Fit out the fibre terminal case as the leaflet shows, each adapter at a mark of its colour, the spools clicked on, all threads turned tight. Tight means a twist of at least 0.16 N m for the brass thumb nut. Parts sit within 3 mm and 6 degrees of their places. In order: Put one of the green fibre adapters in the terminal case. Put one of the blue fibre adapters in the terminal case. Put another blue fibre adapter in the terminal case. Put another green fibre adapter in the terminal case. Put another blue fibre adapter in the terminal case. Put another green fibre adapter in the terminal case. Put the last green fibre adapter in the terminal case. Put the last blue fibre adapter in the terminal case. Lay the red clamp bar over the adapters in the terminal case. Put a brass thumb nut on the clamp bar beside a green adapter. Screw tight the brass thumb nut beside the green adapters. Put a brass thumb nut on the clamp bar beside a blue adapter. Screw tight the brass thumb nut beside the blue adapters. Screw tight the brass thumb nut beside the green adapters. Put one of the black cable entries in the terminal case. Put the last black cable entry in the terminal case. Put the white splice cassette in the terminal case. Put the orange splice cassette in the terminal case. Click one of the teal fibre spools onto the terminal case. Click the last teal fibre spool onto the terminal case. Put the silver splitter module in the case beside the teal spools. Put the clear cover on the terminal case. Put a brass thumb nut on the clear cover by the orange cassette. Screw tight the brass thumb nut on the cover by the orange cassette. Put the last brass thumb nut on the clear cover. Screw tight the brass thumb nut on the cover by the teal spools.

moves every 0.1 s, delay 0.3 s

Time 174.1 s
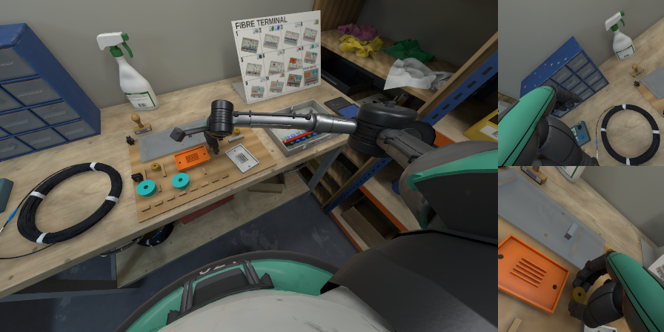C555 R469607344500600500458500591018t515530624i523563625m506564625r490540566l479539559e566557314 L382515278500600500548500412096t515512623i521394624m504394625r487393622l472396602e375524198 E482552

R500486500t501514495i499494498m500490496l500500498
R500487500t500513496i499495499m500491497r500500497l500500498
R500491500t500512497m500492497l500500498
Rt500511497i500496499r500501497l500501498
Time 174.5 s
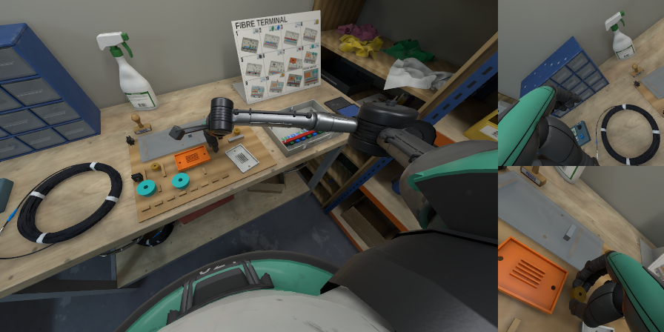C555 R469605344500600500458500591016t516532624i523563625m506563625r490540562l479539556e566557314 L382515278500600500548500412096t515512623i521394624m504394625r487393622l472396602e375524198 E482552

Rl500501498
Rt500510497i500497499m500493497r500501498
R502499500500501500500t500509497i499498499r500501499l500501498
R514496502500507500500m500494498r500501499
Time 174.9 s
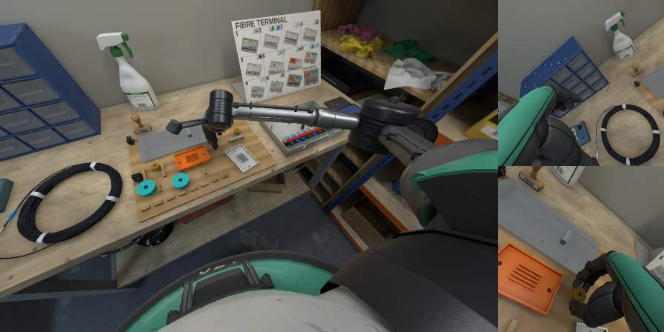C555 R470602344500600501458500591017t515531624i523563625m506563625r490540559l479540553e566556315 L382515278500600500548500412096t515512623i521394624m504394625r487393622l472396602e375524198 E482552

R529492503500513500500t500508498l500501499e519494497
R540492504500517500500t500510497i500497499m500493497r499501499e525493495
R545494505500519499500t501514496i500495499m500491496r499501499e526494493
R546497505500520499500t501516495i499494499m500490496r499502499e526496491
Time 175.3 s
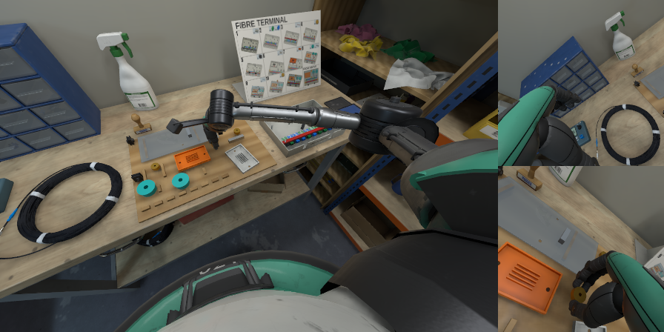C555 R471601345500600500461500592017t515531624i523563625m506563625r490541557l478541551e567556315 L382515278500600500548500412096t515512623i521394624m504394625r487393622l472396602e375524198 E482552

R546496505500520499500t501519494i499493498m500489496e524495491
R546496505500520499500t501518494
R546496505500520498500
R546497505500521498500t501516495i499494499
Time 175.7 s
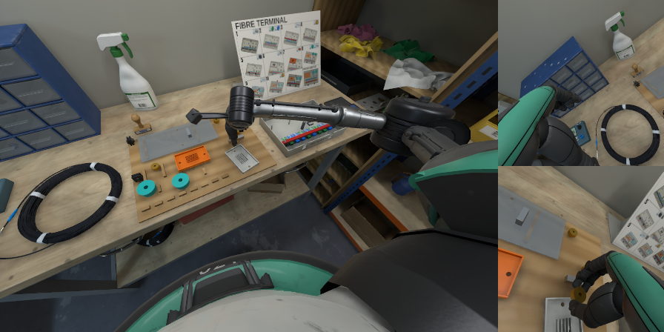C555 R489599347500600501486499599017t515531624i524562625m506563625r490542556l478541551e578553312 L382515278500600500548500412096t515512623i521394624m504394625r487393622l472396602e375524198 E482552

R546496506500521498500i499495499m499490496
R547496506500520498500t501514496
R545496505500520499500t501513496i499496498m499491496
R539497504500518499500t501512497e517490490
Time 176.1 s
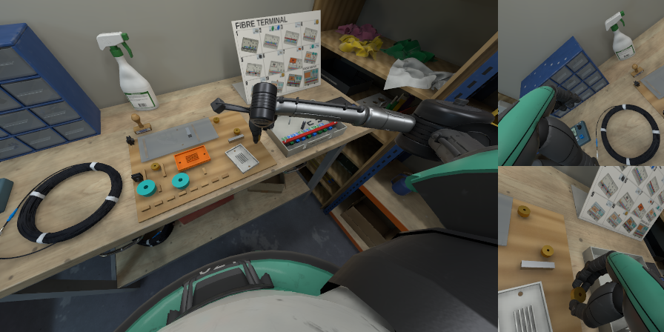C555 R508597349501600501515499599016t515531624i524562625m507563625r489543556l478541551e588551308 L382515278500600500548500412096t515512623i521394624m504394625r487393622l472396602e375524198 E482552

R531497503500514499500t500510497i500497499m500492497
R518498502500508499500t500509498i500498500m500493498
hold
hold
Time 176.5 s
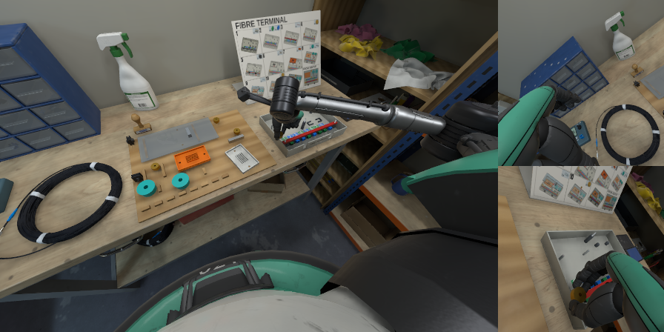C555 R526596352502600501542498591016t515531624i523562625m506563625r489543556l478541551e597548303 L382515278500600500548500412096t515512623i521394624m504394625r487393622l472396602e375524198 E482552

Rt500508498m500493497
R500500500t500507498i500499499m500494497
R501502499500501499500t500506498r500500501
R501504498501502499500m500495498r500499501l501500501
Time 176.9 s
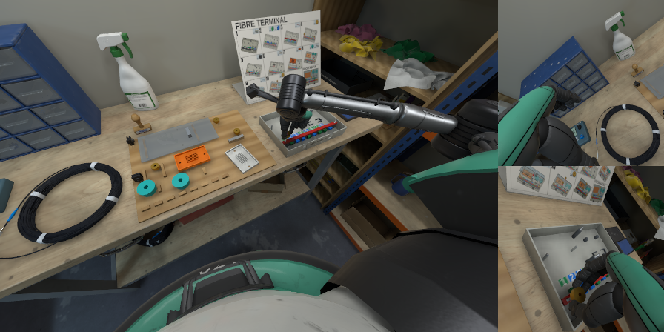C555 R531595352503600501549498587017t515531624i524563625m506563626r489543556l478541551e598547302 L382515278500600500548500412096t515512623i521394624m504394625r487393622l472396602e375524198 E482552

R500504499t500507498
R500504500t500511497i499498499m499493497
R500503500t501512497i499497500m499492497r500501499
R500504499t501513497
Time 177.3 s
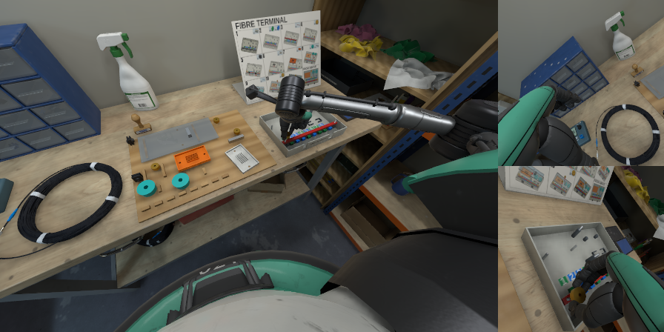C555 R531596352504600501550497587018t515530624i524563624m507563625r490543556l478542551e598548302 L382515278500600500548500412096t515512623i521394624m504394625r487393622l472396602e375524198 E482552

R500504499l500500499
R500504500t500512497i500496499
R500502500t500510497i500497499
Rt500508498i500498499m500493497
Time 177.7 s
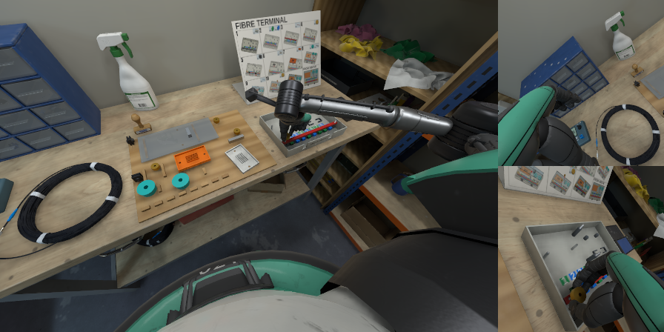C555 R531598352504600502550497587017t516531624i523563625m506563625r490543556l479541552e598548302 L382515278500600500548500412096t515512623i521394624m504394625r487393622l472396602e375524198 E482552

Rt500507498m500494497
Rt500506498i500499499
R500500500i500499500m500494498l500500501
R500502500t500508498
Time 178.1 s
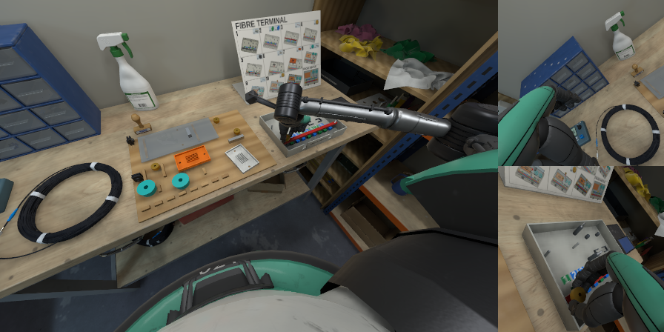C555 R531599352504600502550497587017t516531624i524563625m506563625r490543556l478541551e598549302 L382515278500600500548500412096t515512623i521394624m504394625r487393622l472396602e375524198 E482552

R500505500t500507499m500495499
Rt500502499m500498499l501500500
Rt500499500i500500499m500500499l500500499
Rt500498500i500502500m500501500
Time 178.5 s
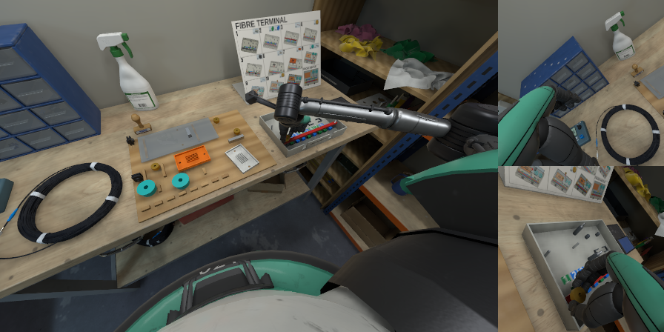C555 R531600352504600502550497587018t515530624i524563625m506563625r490543556l478541551e598549302 L382515278500600500548500412096t515512623i521394624m504394625r487393622l472396602e375524198 E482552

Rt500498500i500503500m500502500
Rt500497500i500503500m500503500
Rt500496500i500504500m500504500
Rt500496500i500502500m500504500r500499501l501500501
Ri500503500r500500503l501499503
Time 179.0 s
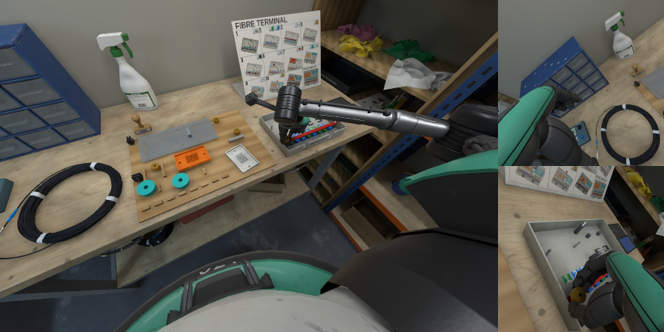C555 R531600352504600502550497587020t515529624i524564625m506564625r490543556l478541551e598549301 L382515278500600500548500412096t515512623i521394624m504394625r487393622l472396602e375524198 E482552

Rr500499505l501498506
R500500500500499500500t500498500i500504500m500502500r500497505l501499504
R500500500500493501500t500496500i500505501m500505500r500498506
R501499499499486502500t500496500r500500503l500500502
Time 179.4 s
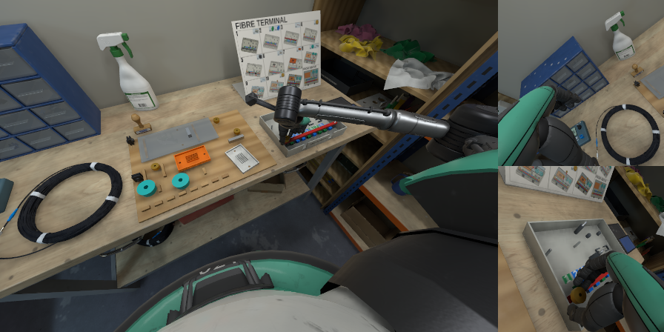C555 R531601352504600502550497587029t515524624i524568625m506569625r490543557l478541551e598549301 L382515278500600500548500412096t515512623i521394624m504394625r487393622l472396602e375524198 E482552

R501499499499483502500r500500502
R501499499499482502500i500501500r500500502
R500499500499482502500l500500502
R500499500499479502500
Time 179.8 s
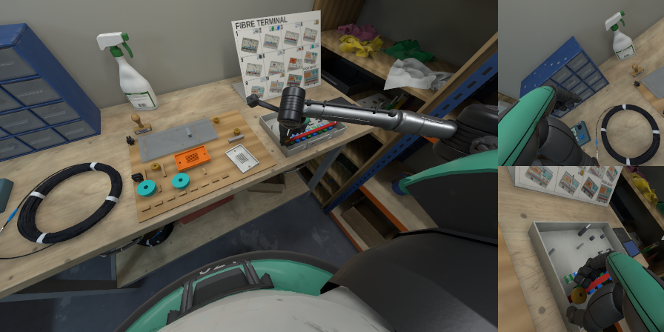C555 R531601352503600502544497590035t515522624i524572625m506572625r490540563l479540556e601548299 L382515278500600500548500412096t515512623i521394624m504394625r487393622l472396602e375524198 E482552

R500499500500467502500
R501499499500455502500l501500501
R502497499501451501500
R501497500501452501500
